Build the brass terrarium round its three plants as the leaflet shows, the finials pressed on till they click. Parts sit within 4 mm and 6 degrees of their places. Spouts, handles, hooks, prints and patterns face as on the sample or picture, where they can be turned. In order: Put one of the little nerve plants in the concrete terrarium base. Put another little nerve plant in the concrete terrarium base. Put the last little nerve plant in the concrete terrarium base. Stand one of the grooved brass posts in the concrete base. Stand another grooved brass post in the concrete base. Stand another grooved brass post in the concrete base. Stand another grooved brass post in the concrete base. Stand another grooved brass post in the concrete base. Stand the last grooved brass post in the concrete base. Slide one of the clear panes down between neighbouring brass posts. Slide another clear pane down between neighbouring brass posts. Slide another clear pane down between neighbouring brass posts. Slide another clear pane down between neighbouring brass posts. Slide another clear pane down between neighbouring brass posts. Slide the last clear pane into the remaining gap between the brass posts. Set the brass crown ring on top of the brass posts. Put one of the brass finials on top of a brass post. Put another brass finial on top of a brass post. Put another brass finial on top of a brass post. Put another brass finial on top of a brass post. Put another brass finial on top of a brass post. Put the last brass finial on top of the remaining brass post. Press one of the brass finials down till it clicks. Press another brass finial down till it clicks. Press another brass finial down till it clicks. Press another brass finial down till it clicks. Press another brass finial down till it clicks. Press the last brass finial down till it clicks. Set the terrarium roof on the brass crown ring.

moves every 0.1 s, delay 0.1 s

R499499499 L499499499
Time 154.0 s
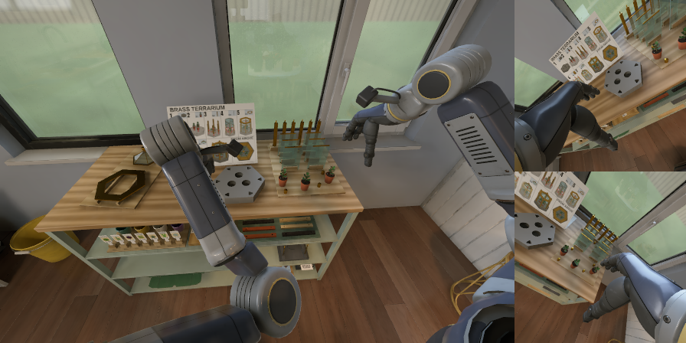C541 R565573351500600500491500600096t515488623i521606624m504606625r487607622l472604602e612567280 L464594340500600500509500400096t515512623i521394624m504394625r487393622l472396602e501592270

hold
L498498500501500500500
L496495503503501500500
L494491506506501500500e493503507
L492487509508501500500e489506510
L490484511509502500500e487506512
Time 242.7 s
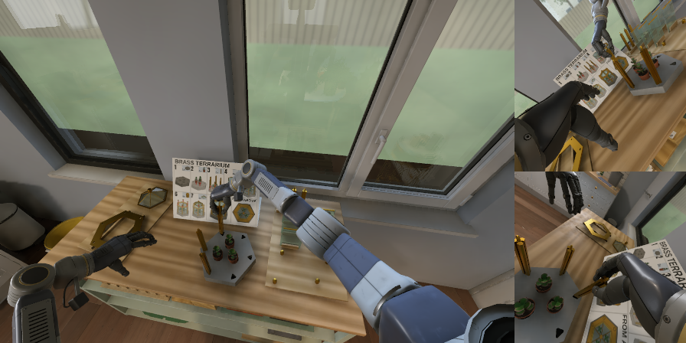C541 R462656363490599488402492518005t516536624i524559625m506555625r490543556l478542551e536600304 L401658318519594528446534423096t515512623i521394624m504394625r487393622l472396602e419634226

hold
R501499498
hold
hold
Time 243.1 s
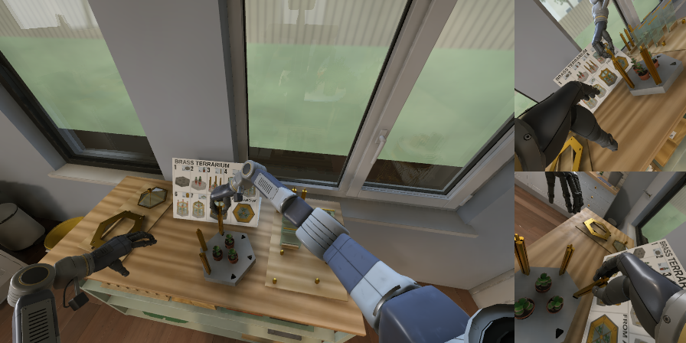C541 R462656363490599488402492518005t516536624i524559625m506555625r490543556l478542551e536600303 L401658318519594528446534423096t515512623i521394624m504394625r487393622l472396602e419634226

hold
hold
hold
hold
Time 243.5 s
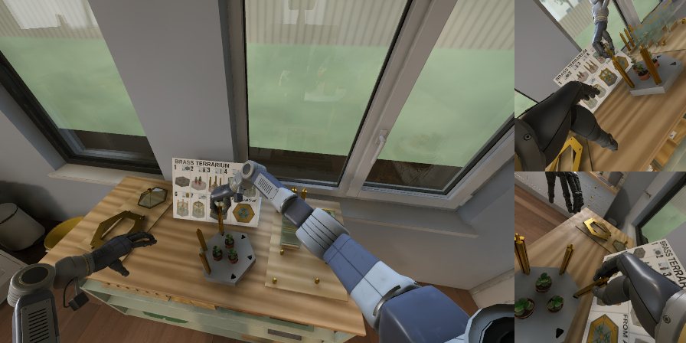C541 R462656363490599488402492518005t516536624i524559625m506555625r490543556l478542551e536600304 L401658318519594528446534423096t515512623i521394624m504394625r487393622l472396602e419634226

hold
R502498498
R503498498
hold
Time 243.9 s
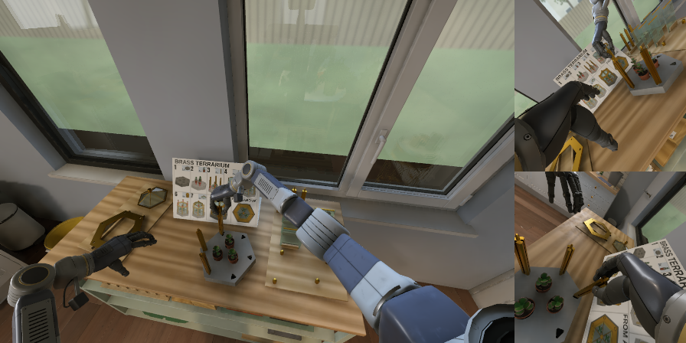C541 R462656363490599488402492518005t516536624i524559625m506555625r490543556l478542551e536600303 L401658318519594528446534423096t515512623i521394624m504394625r487393622l472396602e419634226

hold
hold
R501499499500499501500
R503500500499497502500
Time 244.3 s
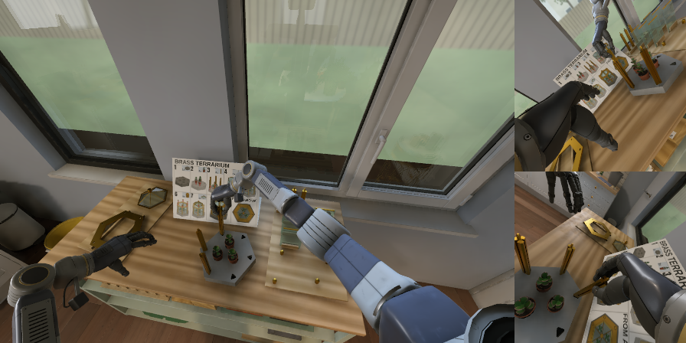C541 R462656363490599488402492518005t516536624i524559625m506555625r490543556l478542551e536600304 L401658318519594528446534423096t515512623i521394624m504394625r487393622l472396602e419634226

R504501501498496502500
R504501502498496503500
R503501500498497502500
R503502499499499501500
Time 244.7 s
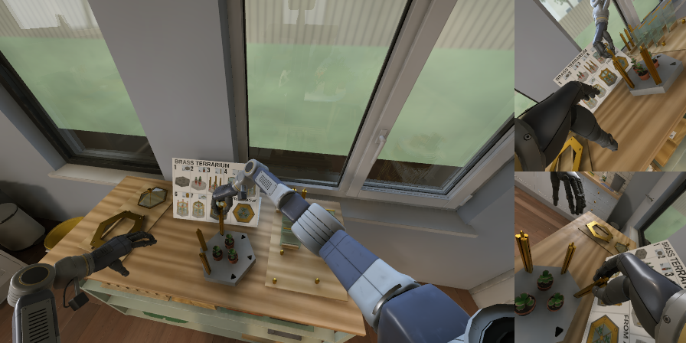C541 R463657364487598485401489513005t516536624i524559625m506555625r490543556l478542551e531594305 L401658318519594528446534423096t515512623i521394624m504394625r487393622l472396602e419634226

R503502499
R504500500
R503498499501500500500t500508498m500497499
R501499497502500498500
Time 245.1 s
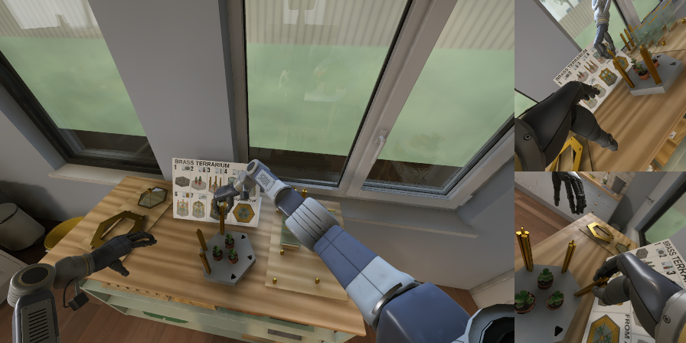C541 R464658365486598484401488512005t516536624i524559625m506555625r490543556l478542551e530593305 L401658318519594528446534423096t515512623i521394624m504394625r487393622l472396602e419634226

R500500495503500497500
R498498494504500498500
R498499493503500498500
R497499493503500497500
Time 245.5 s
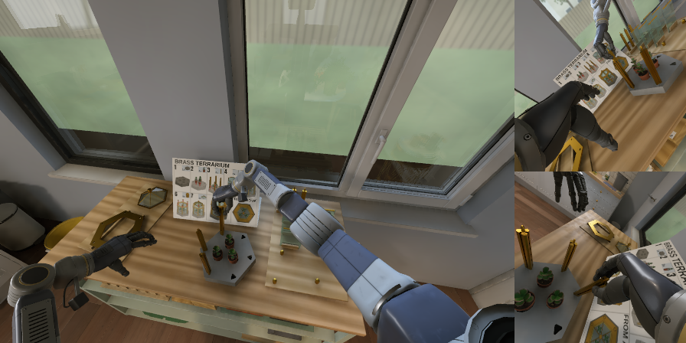C541 R463658364490599488401491512005t516537624i524559625m506555625r490543556l478542551e533597304 L401658318519594528446534423096t515512623i521394624m504394625r487393622l472396602e419634226

R497500493503500497500
R498501494503500498500e505503499
R498500494503500498500
R498500494503500498500
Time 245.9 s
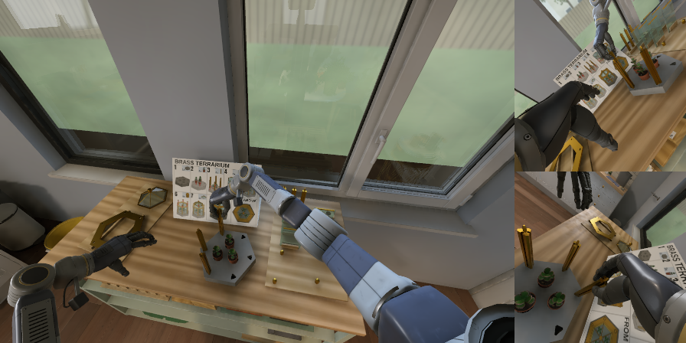C541 R462659362494600492401495512005t516537624i524559625m506555625r490543556l478542551e536600303 L401658318519594528446534423096t515512623i521394624m504394625r487393622l472396602e419634226

R499502495
R500503497501500499500
R501504498
R501504498501500500500
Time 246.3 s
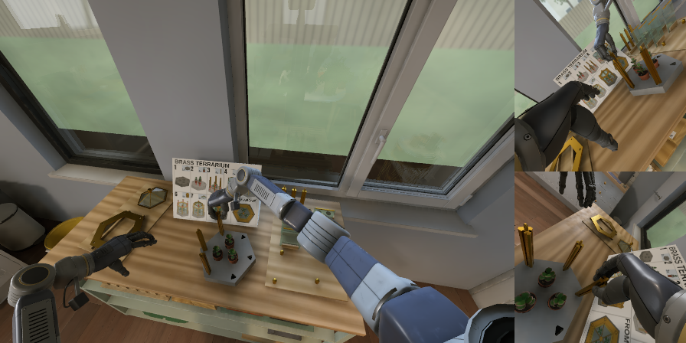C541 R461661360496600495401497511005t516537624i524559625m506555625r490543556l478542551e536602303 L401658318519594528446534423096t515512623i521394624m504394625r487393622l472396602e419634226

R501504498
R501503499
R501502499
hold
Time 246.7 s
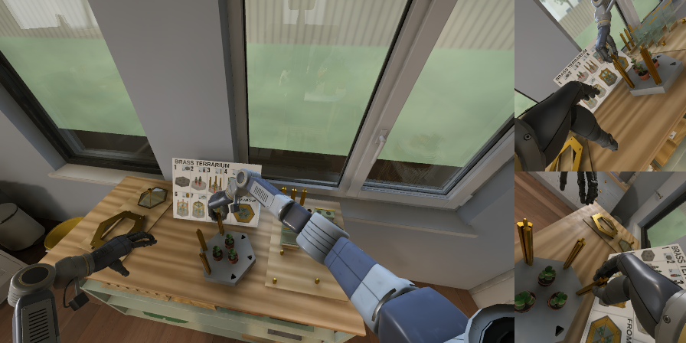C541 R461663360496600496401497512005t516537624i524559625m506555625r490543556l478542551e536602302 L401658318519594528446534423096t515512623i521394624m504394625r487393622l472396602e419634226

hold
Rt500505498i499496499m500498499
R502498498t500502500i500499500m500499500
R502497498t500499500i500501500m500501500
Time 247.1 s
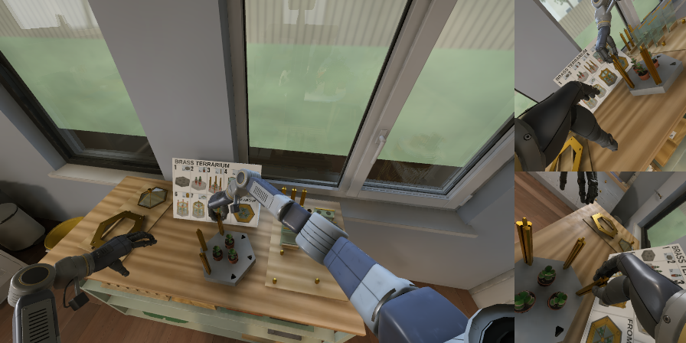C541 R461663360496600496401497511006t517536624i525560625m506555625r490543556l478542551e536602302 L401658318519594528446534423096t515512623i521394624m504394625r487393622l472396602e419634226

R501495498t500498500i500502500m500502500
R501491499t500497500i500503500m500504500
R501487499t500496500i500504500m500505500
R502482499t499488500i499512500m500515500r500498504l500499503
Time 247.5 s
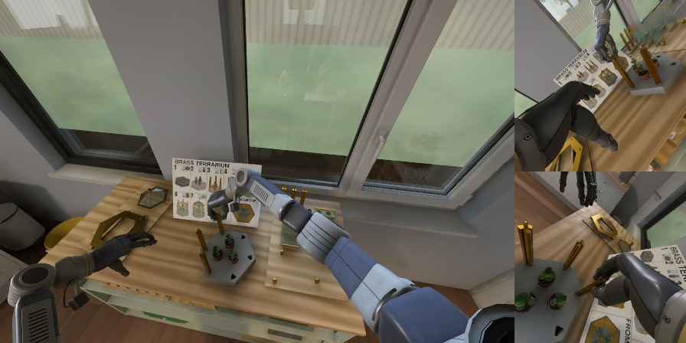C541 R461659360496600496401497511013t516533624i525563625m506559625r490543556l478542551e537602303 L401658318519594528446534423096t515512623i521394624m504394625r487393622l472396602e419634226

R502477499i499509500m500513500r500499503
R502470499i499505500m500509500r500498507l501498506
R504466499500501500500r500500504l501499503
R514470503500507500500i500499500r500500504
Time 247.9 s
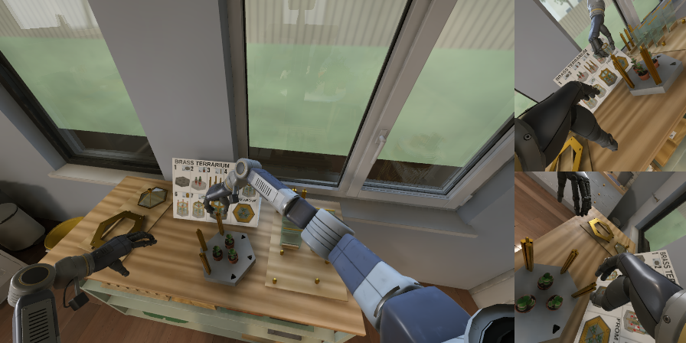C541 R461647360496600496401497512034t515523624i524572626m506572625r490541562l479539556e540600304 L401658318519594528446534423096t515512623i521394624m504394625r487393622l472396602e419634226

R524477507500512500500r500500502l500500502e525500503
R532486510500515500500r500500502
R535491511500517500500r500500502
R537495512500518499500l500500502
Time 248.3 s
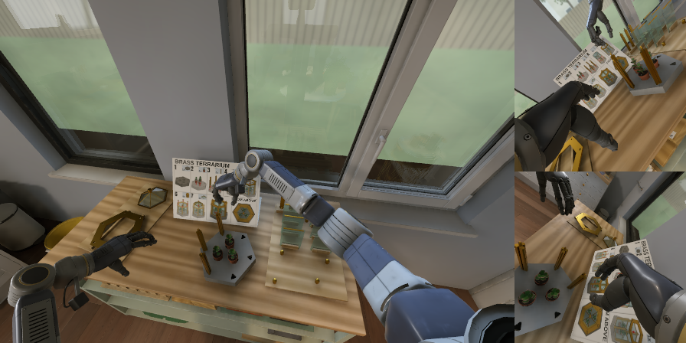C541 R473640365496600497406497533034t515522624i524571625m506572625r490541565l478539558e552602304 L401658318519594528446534423096t515512623i521394624m504394625r487393622l472396602e419634226

R537496512500518499500r500499501
R537497512500518499500
R537498512500518499500
R537499513500518499500l501500500e519504493
